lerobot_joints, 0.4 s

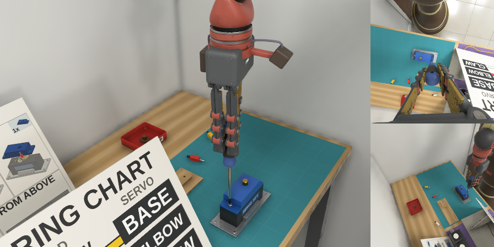R joints -9 2 35 104 0 39 1, 493 79 221, -1 0 -100, -15 99 0, 31. Torso joints 269. Camera 238 565 613, 49 -68 -55, -83 -56 -5
{"j1.pos": -9.4, "j2.pos": 2.1, "j3.pos": 34.8, "j4.pos": 104.4, "j5.pos": 0.3, "j6.pos": 38.9, "j7.pos": 0.6, "grip.pos": 23, "t1.pos": 268.8}

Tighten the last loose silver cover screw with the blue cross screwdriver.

{"j1.pos": -9.5, "j2.pos": 1.5, "j3.pos": 35.0, "j4.pos": 104.9, "j5.pos": 0.1, "j6.pos": 38.3, "j7.pos": -53.2, "grip.pos": 16, "t1.pos": 268.8}
